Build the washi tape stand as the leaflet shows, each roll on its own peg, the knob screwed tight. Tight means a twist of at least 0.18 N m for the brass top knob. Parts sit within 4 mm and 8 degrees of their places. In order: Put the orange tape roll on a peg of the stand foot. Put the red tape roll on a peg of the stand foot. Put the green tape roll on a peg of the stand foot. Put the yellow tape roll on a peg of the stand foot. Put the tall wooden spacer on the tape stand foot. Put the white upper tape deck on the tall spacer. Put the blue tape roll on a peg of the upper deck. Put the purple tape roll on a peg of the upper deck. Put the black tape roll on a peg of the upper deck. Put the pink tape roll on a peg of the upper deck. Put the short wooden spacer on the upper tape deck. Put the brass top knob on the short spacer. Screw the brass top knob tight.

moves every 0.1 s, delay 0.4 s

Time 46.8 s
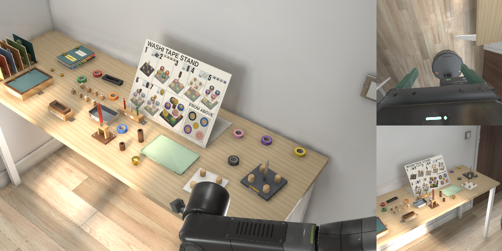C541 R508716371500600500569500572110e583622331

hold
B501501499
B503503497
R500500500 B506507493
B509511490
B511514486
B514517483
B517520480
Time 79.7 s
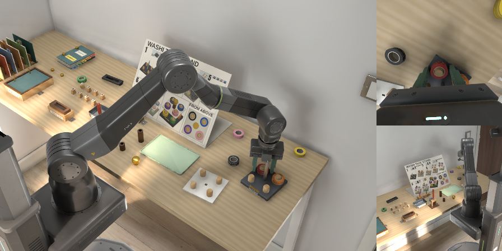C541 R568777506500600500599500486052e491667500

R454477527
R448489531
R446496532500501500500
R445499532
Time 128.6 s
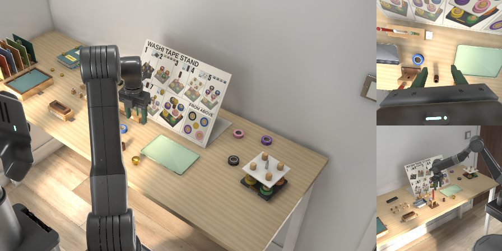C541 R449759555500600499590499457056e443648477

R500518500
hold
hold
hold
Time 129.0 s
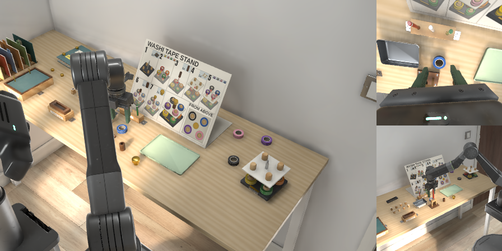C541 R434769564501600499592499460056e434658486

hold
hold
R501499498
R502499497
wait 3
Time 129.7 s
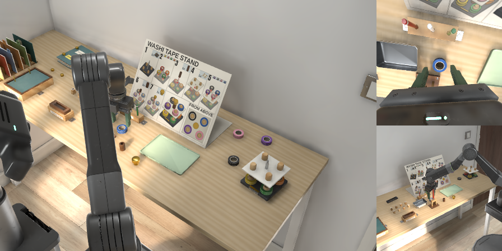C541 R435772564500600500592500460056e434660488

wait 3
R500507499
R500515499
R500520499
R500517499
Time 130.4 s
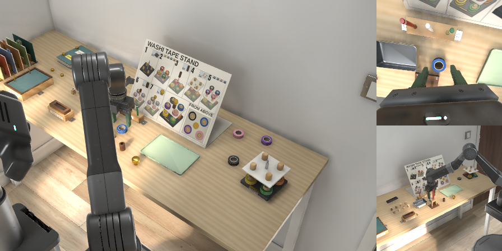C541 R435772563500600500592500460056e434660488

R500510499
hold
hold
R500498499500500501480
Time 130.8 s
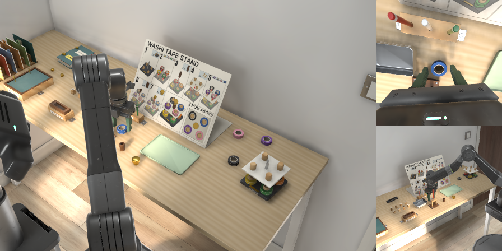C541 R435779563500600500592500460056e434662490

hold
hold
hold
hold
